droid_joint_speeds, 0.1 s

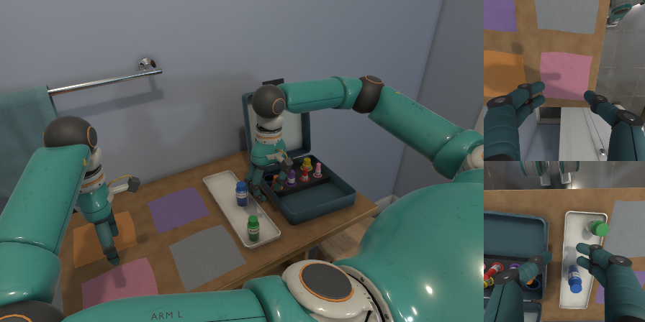R joints 134 38 -69 97 104 -98 2, 451 42 106, -1 1 -100, 4 100 1, 37, tips 0 -27 145, 12 26 147, -12 26 147. L joints 119 104 -66 102 -73 104 -157, 472 419 140, 0 1 -100, -99 11 1, 59, tips 0 39 145, 12 -38 147, -12 -38 146. Torso joints 270. Camera -40 427 593, 71 -45 -54, -56 -83 -5

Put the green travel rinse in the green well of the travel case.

[0.09, -0.35, -0.03, -0.19, -0.05, 0.00, 0.09, 0.71, 0.000, 0.000, 0.000, 0.000, 0.000, 0.000, 0.000, 0.000, 0.000, 0.00, 0.00, 0.00, 0.00, 0.00, 0.00, -0.01, 0.53, 0.000, 0.000, 0.000, 0.000, 0.000, 0.000, 0.000, 0.000, 0.000, 0.000]
